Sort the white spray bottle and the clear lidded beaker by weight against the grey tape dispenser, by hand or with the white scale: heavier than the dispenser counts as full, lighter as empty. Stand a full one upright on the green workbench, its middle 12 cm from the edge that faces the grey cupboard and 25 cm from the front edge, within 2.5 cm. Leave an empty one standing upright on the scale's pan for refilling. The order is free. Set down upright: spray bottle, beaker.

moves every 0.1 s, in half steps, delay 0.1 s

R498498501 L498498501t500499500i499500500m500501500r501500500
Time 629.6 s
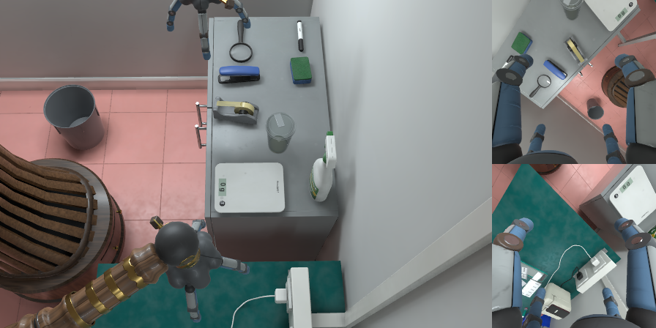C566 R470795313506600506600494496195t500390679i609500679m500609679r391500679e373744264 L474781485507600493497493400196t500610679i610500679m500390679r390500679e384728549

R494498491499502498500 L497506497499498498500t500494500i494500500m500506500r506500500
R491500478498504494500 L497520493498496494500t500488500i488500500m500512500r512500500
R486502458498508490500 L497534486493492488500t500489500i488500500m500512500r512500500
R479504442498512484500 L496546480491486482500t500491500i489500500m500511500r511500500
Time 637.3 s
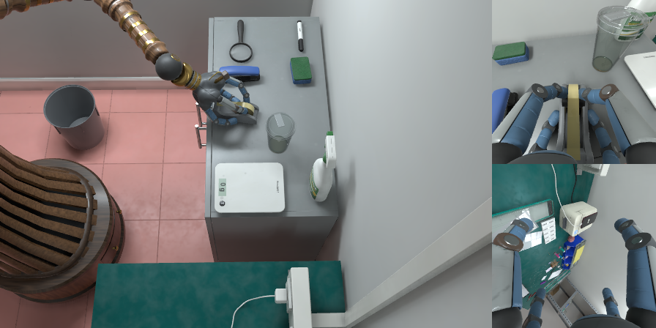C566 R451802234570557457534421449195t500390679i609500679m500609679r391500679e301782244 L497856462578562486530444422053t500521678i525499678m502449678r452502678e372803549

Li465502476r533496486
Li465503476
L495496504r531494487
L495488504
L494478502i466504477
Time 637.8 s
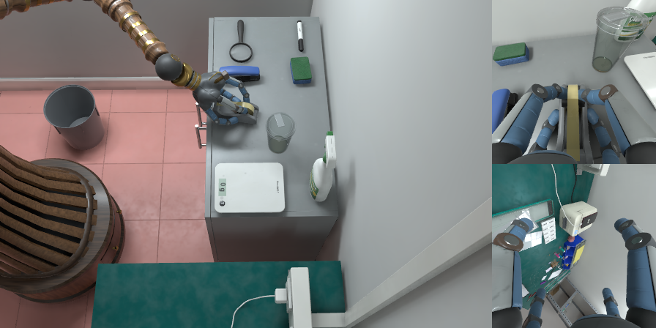C566 R451802234570557457534421449195t500390679i609500679m500609679r391500679e301782244 L497856462578561486530444422050t500520677i524498678m503450677r455503677e372803549

R496496501 L494466502
L496462501t501477486i466507477m495536485r532494486
L496462501
L496466501
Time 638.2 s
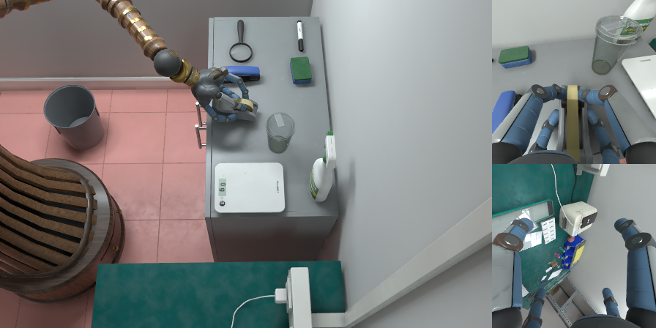C566 R450801234570557457534421449195t500390679i609500679m500609679r391500679e300782244 L496850462578561486530444423049t500519677i524497677m503450677r455503677e372800551

L499472503e512476504
L499480503t501477486i466508477r532493486
L496488501
hold
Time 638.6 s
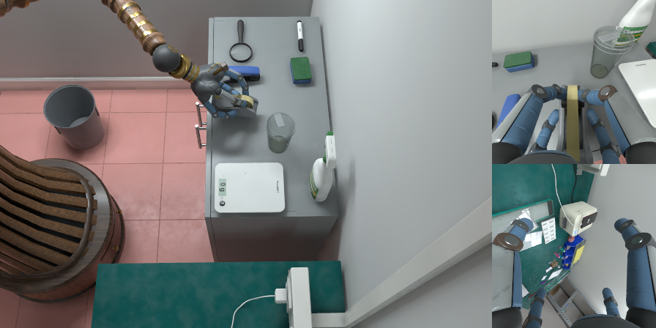C566 R450802234570557457534421449195t500390679i609500679m500609679r391500679e300782244 L496845462578561486530444423049t500519677i524497678m503450677r455502677e374797551

Lt501477486i466509477m494536485r532492486
Lt501478486i466510477
Lt501478486i465510476r532491486
L498496501501500502500t501478486m493536485
Lt501478486i465511476
Lt502478486
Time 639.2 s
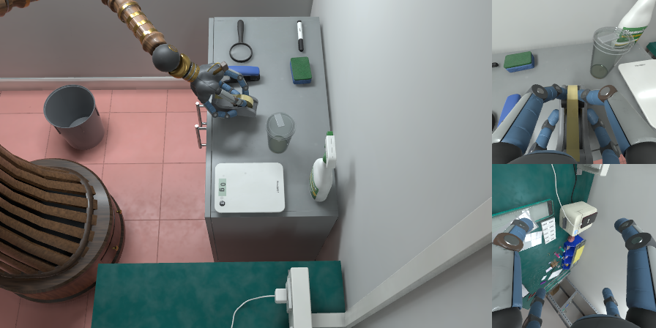C566 R450801234570557457534421449195t500390679i609500679m500609679r391500679e300782244 L496845462577562486530445422049t500519677i524498678m503450677r455502677e374797551

Lt502478486r532490486
L494506502t502478486i465512476
L494518502t502478486m492536485
L497528503t502478486
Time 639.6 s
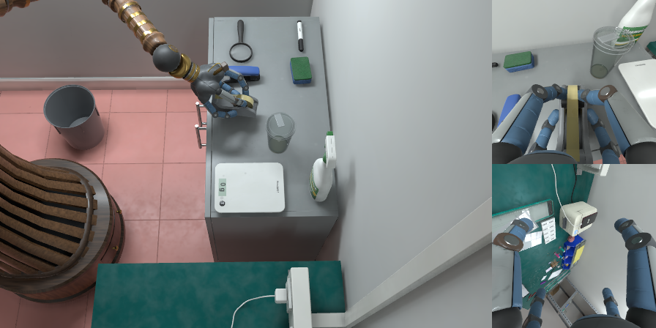C566 R450801234570557457534421449195t500390679i609500679m500609679r391500679e300782244 L496847462577562486530445422049t500519677i524498678m503450677r455502677e373798551

L499530503t502478486i465513476r532489486
L498526501t502478486
L496520501t502478486
L496514501t502478486i465514476
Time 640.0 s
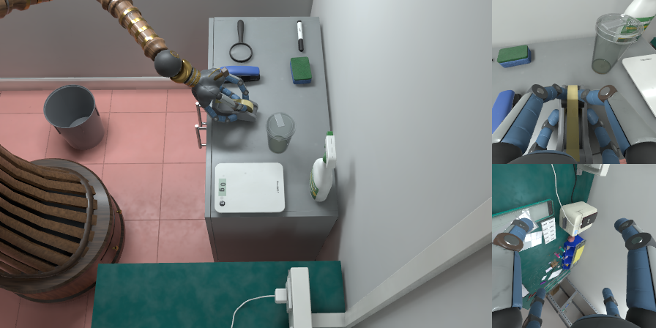C566 R451802234570557457534421449195t500390679i609500679m500609679r391500679e300782244 L497853462577562486530445422049t500519677i524498678m503450677r455502677e372801550

L496510501t502478486m491536485r532488486
Lt502478486i465514475
L496498501t502478486
Lt503478486i465515475m490536484
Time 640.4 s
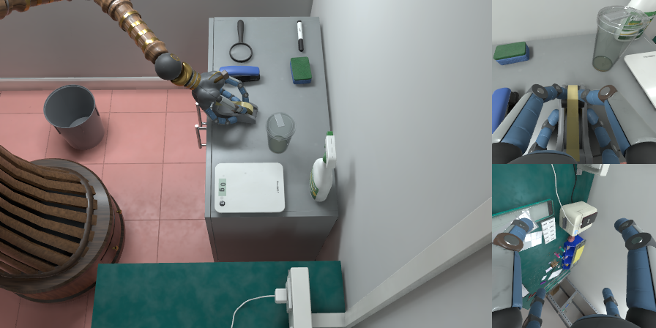C566 R450801234570557457534421449195t500390679i609500679m500609679r391500679e300782244 L496856462577562486530445422049t500519677i524498678m503450677r455502677e372803549

Lt503478486
L499500503500500500500t502483490i471508481m492528489r525496490
L499502503t501494497i490504495m497510498r509496498
Lt500501500i501500500m500499500r499500500
Lt500501500i501500500
Lt500501500i501500500m499498500r498499500
Lt500502500i502501500m499498500r498499500
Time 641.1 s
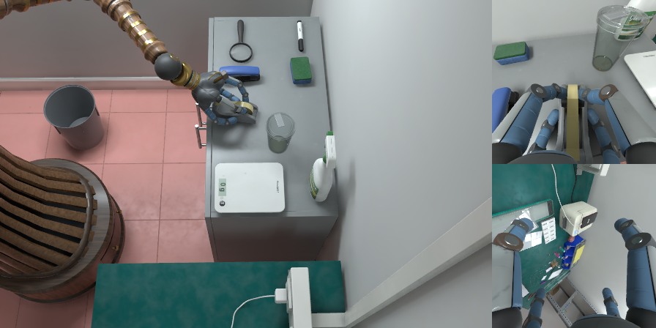C566 R450801234570557457534421449195t500390679i609500679m500609679r391500679e301782244 L496856462577562486530445422053t500521678i526498678m504449678r453503677e372803549

L499498503t500508500i508501500m498494500r494498500
L498486501t500522500i520502500m496486501r486497501
L496468501t500530500i524502501m497483501r480497501
L493448503t500527500i523501501m498482501r480499501e509468512
L489434504t500520500i519501500m499482500r482500500e510458515
